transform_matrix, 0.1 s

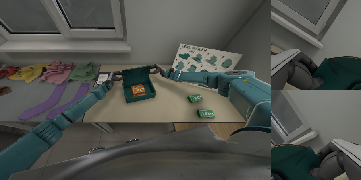R 582 -208 164, 11 96 -25, 99 -11 1, 3, tips 15 37 124, 21 55 124, 4 56 125. L 576 -38 165, 17 -95 -26, -98 -18 -1, 4, tips 15 -37 123, 21 -56 124, 4 -58 124. Base. Head -13 56. Camera 115 -16 645, 55 -12 -83, -22 -98 0
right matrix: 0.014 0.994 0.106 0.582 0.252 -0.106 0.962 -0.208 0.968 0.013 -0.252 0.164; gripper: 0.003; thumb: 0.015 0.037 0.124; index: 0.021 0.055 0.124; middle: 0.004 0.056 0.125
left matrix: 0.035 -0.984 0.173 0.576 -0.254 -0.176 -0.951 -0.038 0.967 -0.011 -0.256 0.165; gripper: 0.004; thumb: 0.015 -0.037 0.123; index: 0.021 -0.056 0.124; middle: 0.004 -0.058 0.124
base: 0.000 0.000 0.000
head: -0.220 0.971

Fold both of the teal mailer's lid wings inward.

right matrix: 0.014 0.994 0.106 0.581 0.253 -0.106 0.962 -0.208 0.967 0.014 -0.253 0.164; gripper: 0.000; thumb: 0.015 0.043 0.122; index: 0.021 0.051 0.123; middle: 0.004 0.054 0.123
left matrix: 0.034 -0.984 0.172 0.576 -0.254 -0.176 -0.951 -0.038 0.967 -0.011 -0.256 0.165; gripper: 0.000; thumb: 0.015 -0.041 0.122; index: 0.021 -0.054 0.124; middle: 0.004 -0.056 0.124
